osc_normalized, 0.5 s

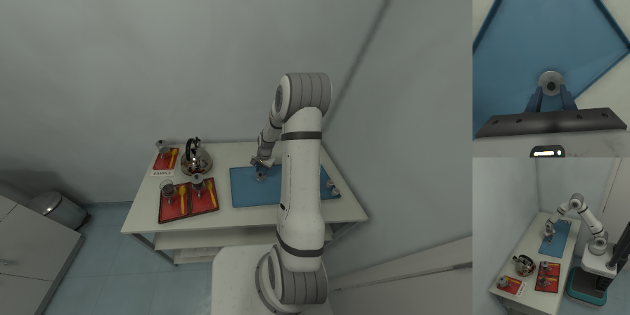R 541 -22 891, 0 0 -100, 65 76 0, 34. Base. Camera 4 145 1571, 69 -4 -72, -6 -100 0

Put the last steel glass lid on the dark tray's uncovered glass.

[0.000, 0.000, -0.118, 0.000, 0.000, 0.000, 0.37, 0.000, 0.000, 0.000]
